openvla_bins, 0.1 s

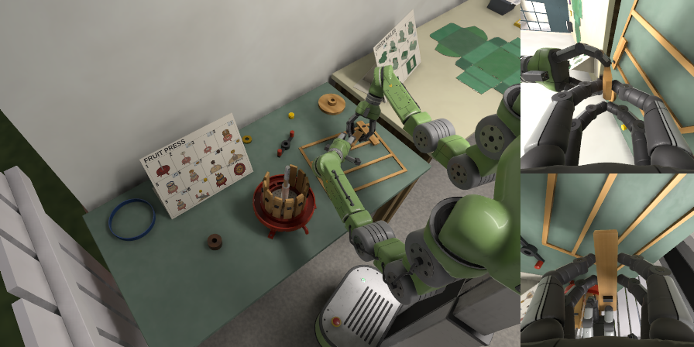R 396 -156 1436, -24 80 55, 85 45 -28, 29, tips 19 -23 146, 18 22 147, -18 22 147, -18 -23 147. L 340 -125 1380, 47 -40 79, -24 80 55, 6, tips 19 11 146, 18 -12 146, -18 -5 145, -18 5 145. Base. Camera 1220, 0 -56 -83

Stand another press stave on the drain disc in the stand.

128 128 128 128 128 128 64 128 128 128 128 130 128 128 128 128 128 126 128 128 128 128 128 128 128 1 128 128 128 128 128 128 128 128 128 128 128 128 128 128 128
